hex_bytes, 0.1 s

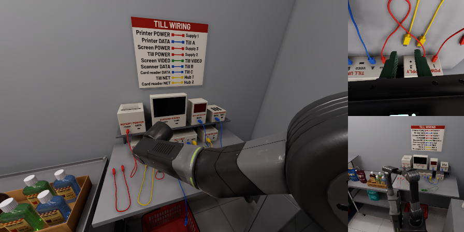R -88 411 435, -18 86 47, -93 1 -36, 31. Base. Head 60 24. Camera 1426, 0 41 91, 100 0 0

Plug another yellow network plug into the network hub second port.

82689A86C800800800B87800800800800800
